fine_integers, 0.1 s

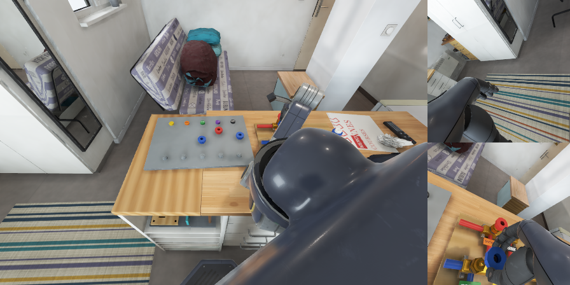R 259 -663 1066, -1 0 -100, 45 -89 0, 32, tips 16 22 124, 24 68 126, 7 70 125, -10 43 56, -22 42 51. L 422 329 1065, 0 0 -100, -100 0 0, 96, tips 15 12 123, 21 -106 124, 4 -106 125, -13 -107 122, -28 -104 102. Base. Head -45 48. Camera 88 -56 1550, 47 -47 -74, -71 -71 0
25867,-66347,106592,30535,7276,-118,3216,1596,2180,12437,2398,6827,12574,654,6964,12505,-1020,4273,5585,-2181,4189,5063,42189,32923,106507,22199,-22201,-18,9600,1502,1201,12308,2111,-10567,12423,400,-10621,12530,-1255,-10690,12155,-2815,-10437,10222,0,0,0,-7839,8369

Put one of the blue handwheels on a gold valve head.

25861,-66327,104888,30540,7274,-32,1749,1780,3988,12029,2307,5875,12345,625,6128,12232,-1059,4226,5564,-2138,4189,5051,42177,32911,106512,22207,-22207,-28,9600,1502,1199,12308,2110,-10567,12423,399,-10620,12530,-1255,-10691,12154,-2815,-10437,10222,2,22,2,-7830,8366
